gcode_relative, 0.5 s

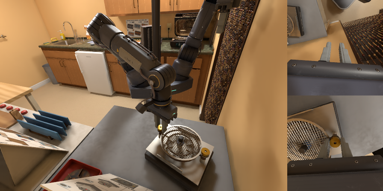R 535 -159 134, 0 0 -100, -88 -47 0, 26. L 362 160 442, 0 0 -100, -61 79 0, 20. Base. Camera 884 -286 539, -82 15 -56, 23 97 -6

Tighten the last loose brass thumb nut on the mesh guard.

T1 G91 G1 X0.6 Y-0.3 Z0.3 A0.2 B0.0 C-59.6 S0.2
T2 G91 G1 X0.0 Y0.4 Z0.0
